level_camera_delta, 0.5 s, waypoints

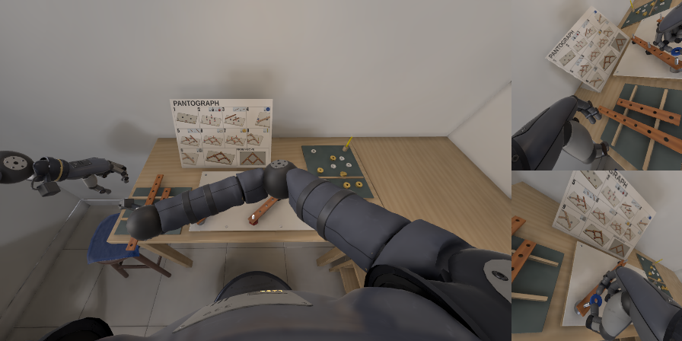R -206 552 236, 0 100 0, 38 0 93, 9, tips 18 29 107, 18 62 108, 6 44 67, -10 42 59, -21 40 53. L -475 490 312, 0 100 0, -56 0 -83, 41, tips 15 -19 124, 23 -75 126, 6 -75 125, -10 -41 66, -21 -39 60. Base. Head -9 53. Camera 641, 0 80 61, 100 0 0

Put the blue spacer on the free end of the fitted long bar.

R501509500500500500497t500501499i501496498m500500500r500501500l501500501 L500500500500500500501t500500500i500500500m500500500r500500500l500500500 B500500500
